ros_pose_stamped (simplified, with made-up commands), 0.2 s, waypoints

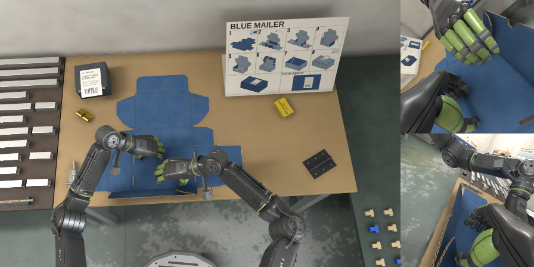R 450 42 49, -14 24 -96, 0 97 24, 55, tips 15 13 124, 21 82 125, 4 83 125, -12 83 122, -28 85 109. L 542 130 17, 2 0 -100, -13 99 0, 48, tips 15 -15 124, 21 -78 125, 4 -78 125, -12 -79 122, -27 -81 109. Base. Camera 176 -85 1290, 35 3 -94, 8 -100 0
right_pose: {position: {x: 0.4496, y: 0.0419, z: 0.0489}, orientation: {x: 0.006, y: -0.990, z: -0.123, w: 0.069}}
right_gripper: {position: 0.0546}
right_thumb: {thumb_x: 0.0145, thumb_y: 0.0128, thumb_z: 0.1244}
right_index: {index_x: 0.0208, index_y: 0.0819, index_z: 0.1253}
right_middle: {middle_x: 0.0040, middle_y: 0.0829, middle_z: 0.1250}
right_ring: {ring_x: -0.0124, ring_y: 0.0829, ring_z: 0.1218}
right_little: {little_x: -0.0279, little_y: 0.0847, little_z: 0.1090}
left_pose: {position: {x: 0.5424, y: 0.1300, z: 0.0174}, orientation: {x: -0.066, y: 0.998, z: -0.002, w: 0.008}}
left_gripper: {position: 0.0479}
left_thumb: {thumb_x: 0.0151, thumb_y: -0.0155, thumb_z: 0.1243}
left_index: {index_x: 0.0208, index_y: -0.0785, index_z: 0.1254}
left_middle: {middle_x: 0.0038, middle_y: -0.0783, middle_z: 0.1253}
left_ring: {ring_x: -0.0124, ring_y: -0.0790, ring_z: 0.1217}
left_little: {little_x: -0.0275, little_y: -0.0811, little_z: 0.1093}
base: {forward: 0.0000, left: 0.0000, turn_left: 0.000}

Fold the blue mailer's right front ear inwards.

right_pose: {position: {x: 0.4503, y: 0.0413, z: 0.0475}, orientation: {x: 0.006, y: -0.990, z: -0.123, w: 0.070}}
right_gripper: {position: 0.0547}
right_thumb: {thumb_x: 0.0162, thumb_y: 0.0127, thumb_z: 0.1244}
right_index: {index_x: 0.0208, index_y: 0.0820, index_z: 0.1253}
right_middle: {middle_x: 0.0041, middle_y: 0.0834, middle_z: 0.1251}
right_ring: {ring_x: -0.0124, ring_y: 0.0831, ring_z: 0.1218}
right_little: {little_x: -0.0278, little_y: 0.0847, little_z: 0.1090}
left_pose: {position: {x: 0.5408, y: 0.1303, z: -0.0017}, orientation: {x: -0.063, y: 0.998, z: -0.001, w: 0.004}}
left_gripper: {position: 0.0469}
left_thumb: {thumb_x: 0.0111, thumb_y: -0.0194, thumb_z: 0.1252}
left_index: {index_x: 0.0219, index_y: -0.0839, index_z: 0.1262}
left_middle: {middle_x: 0.0040, middle_y: -0.0784, middle_z: 0.1254}
left_ring: {ring_x: -0.0125, ring_y: -0.0797, ring_z: 0.1217}
left_little: {little_x: -0.0274, little_y: -0.0810, little_z: 0.1093}
